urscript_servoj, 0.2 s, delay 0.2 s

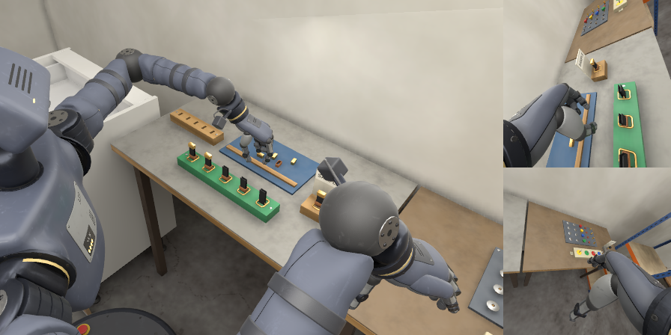R joints 118 54 -83 86 -95 89 -148, 579 -320 333, 0 0 -100, 100 0 0, 96, tips 15 -12 123, 21 106 124, 4 106 125, -13 107 122, -28 104 102. L joints 98 66 -92 114 78 -60 30, 533 248 110, 0 -1 -100, -93 37 0, 17, tips 15 -25 124, 15 -69 125, 6 -43 74, -10 -40 66, -21 -39 60. Torso joints 566. Base. Camera 313 -547 802, 19 73 -66, 97 -22 3
servoj([2.0631, 0.9484, -1.4501, 1.5070, -1.6597, 1.5606, -2.5879]) # right
rq_move(0) # right
set_thumb([0.015, -0.012, 0.123]) # right
set_index([0.021, 0.106, 0.124]) # right
set_middle([0.004, 0.106, 0.125]) # right
set_ring([-0.013, 0.107, 0.122]) # right
set_little([-0.028, 0.104, 0.102]) # right
servoj([1.7042, 1.1548, -1.6075, 1.9887, 1.3545, -1.0499, 0.5270]) # left
rq_move(210) # left
set_thumb([0.015, -0.025, 0.124]) # left
set_index([0.015, -0.069, 0.125]) # left
set_middle([0.006, -0.043, 0.074]) # left
set_ring([-0.010, -0.040, 0.066]) # left
set_little([-0.021, -0.039, 0.060]) # left
set_torso([0.566])
set_base([0.000, 0.000, 0.0000])

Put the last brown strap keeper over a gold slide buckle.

servoj([2.0615, 0.9493, -1.4506, 1.5080, -1.6601, 1.5591, -2.5876]) # right
servoj([1.7316, 1.0487, -1.6569, 1.8942, 1.1079, -1.2572, 1.0795]) # left
set_base([0.000, 0.000, -0.0001])
